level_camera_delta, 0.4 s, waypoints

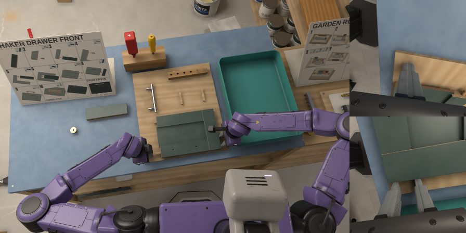R 198 1177 313, -15 99 -3, -17 0 99, 29. L -112 1180 252, 27 96 5, -16 0 99, 0. Base. Camera 2066, 0 94 34, 100 0 0

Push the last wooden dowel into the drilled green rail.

R500500498500500499500 L522500502500500499501 B500500500
